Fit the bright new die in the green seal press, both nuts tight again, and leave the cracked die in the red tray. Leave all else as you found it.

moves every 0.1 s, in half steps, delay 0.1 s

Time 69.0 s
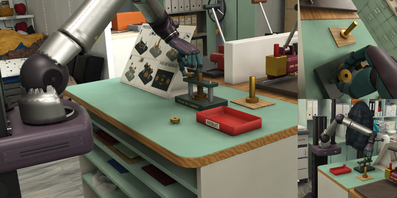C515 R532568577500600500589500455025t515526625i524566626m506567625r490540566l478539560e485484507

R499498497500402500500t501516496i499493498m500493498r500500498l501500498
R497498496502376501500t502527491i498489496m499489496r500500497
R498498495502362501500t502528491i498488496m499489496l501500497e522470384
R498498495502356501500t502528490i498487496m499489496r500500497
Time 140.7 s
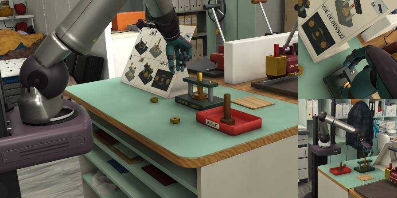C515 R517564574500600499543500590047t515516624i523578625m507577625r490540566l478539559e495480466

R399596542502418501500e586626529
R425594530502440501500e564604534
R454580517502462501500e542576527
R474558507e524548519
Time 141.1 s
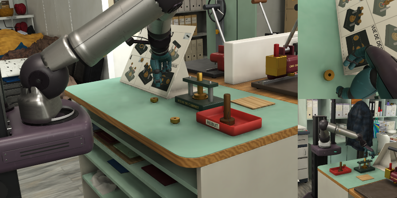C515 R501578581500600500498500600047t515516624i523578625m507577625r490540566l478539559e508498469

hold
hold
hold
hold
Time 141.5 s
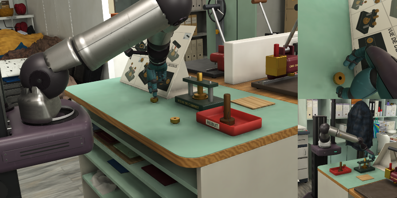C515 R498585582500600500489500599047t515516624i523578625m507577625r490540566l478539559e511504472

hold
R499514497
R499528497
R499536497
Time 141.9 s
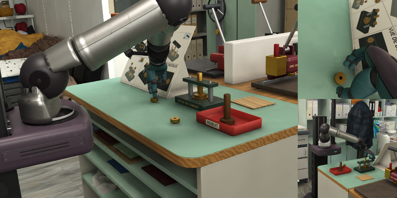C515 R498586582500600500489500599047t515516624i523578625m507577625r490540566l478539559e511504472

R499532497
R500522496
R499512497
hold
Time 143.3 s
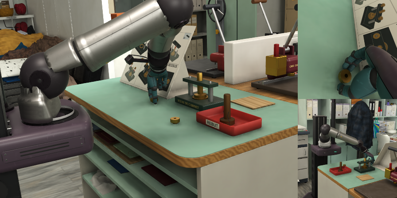C515 R498591582500600500489500599033t515523624i523569625m507571625r490540566l478539559e512506473

Rt500504500i500495500m500496500
Rt500505500i500495500m500496500
Rt499500500i500500499m500496501
R499498497i500501499m500496500
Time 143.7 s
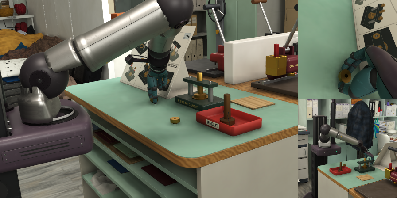C515 R498591582500600500489500599026t515526625i524566626m507566625r490540566l478539559e512506473

Rt500506498i500496499m500499499
Rt501514497i499492499m500497498r500500498l501500499
Rr500500497l501500497
Rt501514497i499492498m499495498
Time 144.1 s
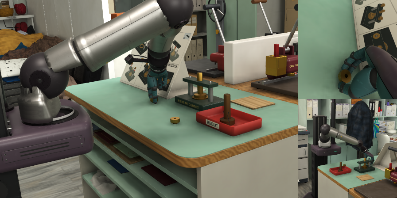C515 R498591582500600500489500599024t515526624i524565625m507565625r490540565l479539559e512506473

Rt502514497m499494498r500500497
Ri499491498r500500497l500500498
Rt502515496l500501498
Rr500500497l500501498
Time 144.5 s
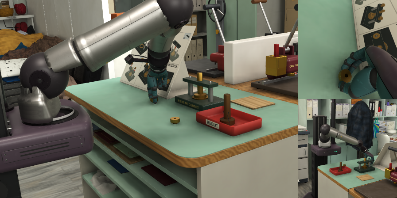C515 R498591582500600500489500599023t515527625i524565626m506565625r491540561l479539556e512506473

Rl500501498
Rt502516496i498491497m500494498r499501497l500501498
Rl500501498
R501486498i498490497l500501498
R501462498500498500500t502517495m500493497r500501499
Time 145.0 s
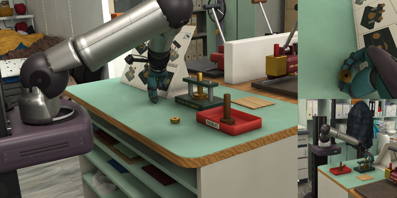C515 R498591582500600500489500599022t515527625i524564626m506565625r490541558l478541552e512506473

R515432496500486500500
R534402494500466500500r500502499e519544465
R561392490500442500500e531580473
R583394485500422500500t501519494i498489496e534598499
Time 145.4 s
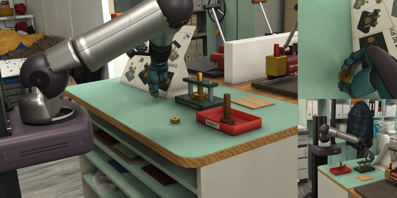C515 R500584582500600500484500599022t516528624i524564626m506565625r490542556l478542551e512507470

R597408483499406502500e527596536
R605426480499398502500e517578575
R605444480501394503500e503556606
R603460481501396503500e489540631
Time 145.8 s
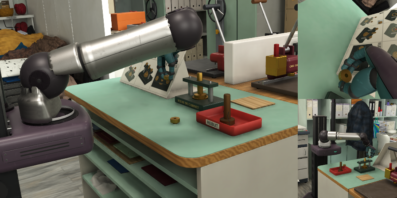C515 R514569580501600499444501583022t515528624i524564625m506565625r490543556l478542551e517521473

R590478484501408503500
R570496485499426502500
R546506489499448502500
hold
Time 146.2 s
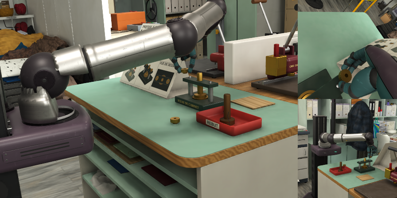C515 R529564578500600500411500546022t515528624i524564625m506565625r490543556l478542551e515526490

hold
hold
hold
hold
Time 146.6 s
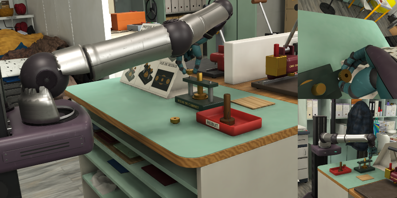C515 R532566577499600500406499534022t515528624i524564625m506565625r490543556l478542551e514527497

hold
R502500496498500499500
R502502496496500498500
R502506496
R500508496
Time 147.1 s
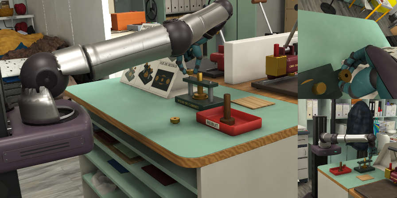C515 R532566577500600499406500534022t515528624i524564625m506565625r490543556l478542551e513527498

R499508497
R497508496503500499500
R497504496504508500500
R500502496503520499500t503518495i498487496m500492497
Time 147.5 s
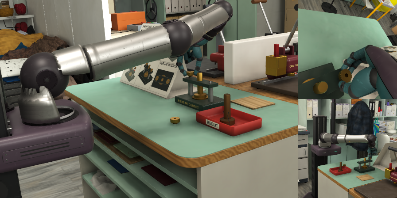C515 R532567577500600498406501534022t515528624i524564625m506565625r490543556l478542551e513527498

R500500496503556499500
R499500497501592498500e527492382
R500500496501622498500
R500498496502636501500
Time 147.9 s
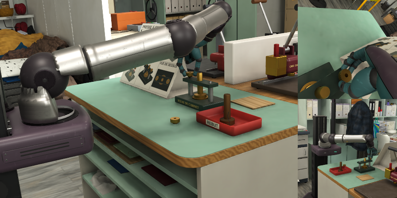C515 R532568577501600499416501554022t515528624i525564625m506565625r490543556l478542551e516526488

R500500496502642501500e492426367
R497500496504644500500
R497500496504640500500e454368431
R497500496504634500500
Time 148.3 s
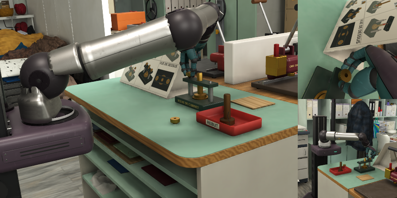C515 R532568577500600498472502596022t516528624i525564625m506565625r490543556l478542551e516517468

R497500496504628500500
R497502496503624499500e394332562
R497500496501622498500
R497500496501624498500e390384606
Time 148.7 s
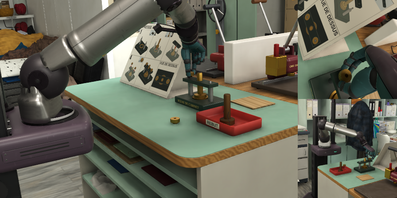C515 R532568577499600499540502592022t515528624i525564625m506565625r490543556l478542551e505492468

R499498497501628498500
R500498496502634496500
R499498497502640496500e445486620
R501498498500642496500
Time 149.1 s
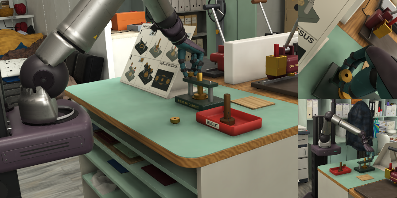C515 R532568577498600499588502548022t515528624i524564625m506565625r490543556l478542551e489477484

R499498497499644497500
R499498497499644497500e494558622
R498498499496632498500i497488496m500494498
R496500498496594498500
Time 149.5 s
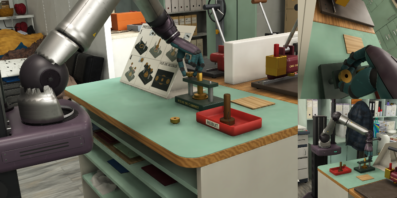C515 R532568577499600501597502476022t515527625i524563625m506564625r490543556l478542551e485480501

R496500498496554498500
R496498498498524499500
hold
hold
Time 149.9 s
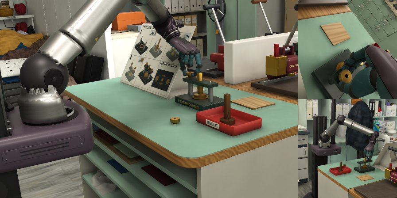C515 R532568577500600500580500440022t514527625i523563625m506564625r490543556l478542551e485486511

hold
R497496496500492500500t503513497i499492498m500496499
R498492495500478500500t501503500i500498500m500499500
R500492496500442500500t500498500i500501500m500501500
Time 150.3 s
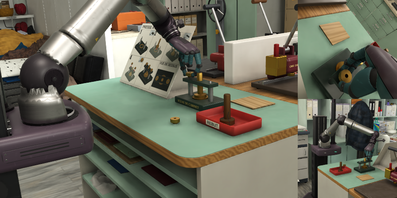C515 R532568577500600500580500440022t515527625i524564625m506565625r490543556l478542551e485486511

R500492496500406500500t499496500i500503500m500503500e501450425
R499494497500378500500t499496499i499504499m500504499e505444400
R497496496500364500500
R497498496500358500500i500502500
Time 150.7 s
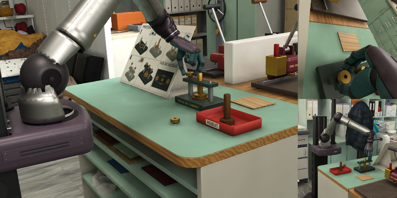C515 R532567577499600500598501482030t515523624i523567625m506568625r490543556l478542551e485480502

R496498498502356501500m500501500r500498502l500499501e532486380
R497496496502360501500t500501500i501501500r500499504l500499503
R497498496503366499500i500501500m500501501l500499503e584554374
R499496497504372500500r500499506l501498506
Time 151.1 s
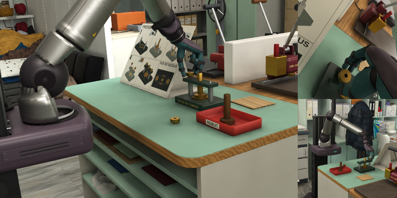C515 R532567577498600498584503554032t515522624i524569625m506569624r490541559l478541553e489476485

R501494498504376500500t500501500l500499503e616630386
R504490497504376500500r500499505l500500503
R504492497504374500500r500500502l500500502
R504494495504370500500r500500502e587678476
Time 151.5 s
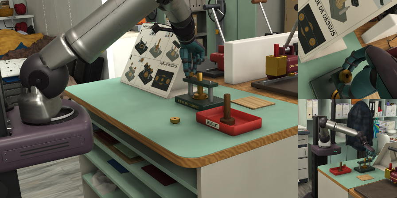C515 R531567577500600497534503594032t515523624i523570625m506570625r490540565l478540557e504492468

R504496497504364502500
R502498496503360504500l501500501e547644563
R499502497503356504500
R497504496503354504500
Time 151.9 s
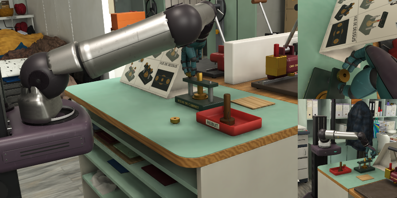C515 R532567577501600498465502594032t515523624i523570625m506570625r490540566l479539559e516516468

R496506498501354503500e486556665
R495504497501362503500
R494502499498400504500
R495500497498442504500
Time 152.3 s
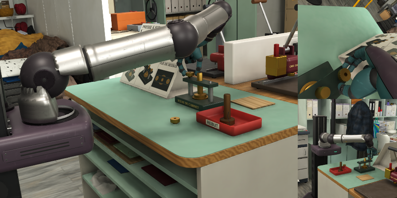C515 R533568577501600501411501545032t515523624i523570625m506570625r490540566l479539559e516527488

hold
hold
hold
hold
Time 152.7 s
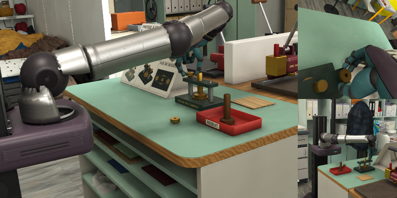C515 R532568577500600500404500529032t515523624i523570625m506570625r490540566l479539559e513528498

R497498496t500504500i500495500m500495500
R497498496501504498500
R497498496501514498500t500504500i500495500m500495500
R497498496500530500500t500499500i500499500
